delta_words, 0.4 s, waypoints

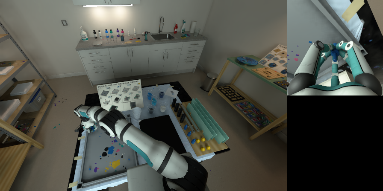R -438 867 480, 0 100 0, -8 0 100, 18, tips 0 -17 146, 16 -5 146, 10 14 146, -10 14 146, -16 -5 146. Base. Camera 914, 0 70 72, 100 0 0

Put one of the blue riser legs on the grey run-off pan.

R down 10 tipaway 0 close 15t500513493i482506489m489484489r511484489l518506489
